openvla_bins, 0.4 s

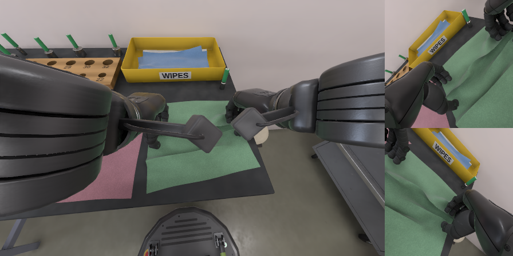R 109 -6 329, -4 51 86, -25 -84 49, 22, tips 15 30 123, 21 66 125, 4 66 125, -12 61 121, -28 63 109. L -76 9 298, -3 50 86, -7 86 -50, 47, tips 15 -16 124, 21 -78 125, 4 -78 125, -12 -79 122, -28 -81 109. Base. Head -6 37. Camera 287, 4 -53 -85

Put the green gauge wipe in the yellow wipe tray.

128 128 128 128 128 128 64 128 128 128 128 128 128 128 128 128 128 128 128 128 128 128 127 133 130 128 128 128 165 128 135 128 128 122 128 128 123 128 128 123 128 129 126 128 128 128 128 128 128
